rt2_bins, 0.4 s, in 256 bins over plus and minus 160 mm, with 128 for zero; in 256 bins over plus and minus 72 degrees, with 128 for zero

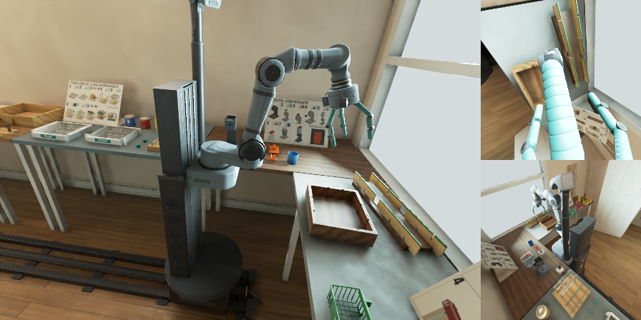R 579 -26 277, 35 -12 -93, 84 47 26, 128. Base. Camera 244 -875 580, -8 89 -46, 99 12 6

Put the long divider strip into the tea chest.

0 128 128 128 128 128 128 0 171 127 128
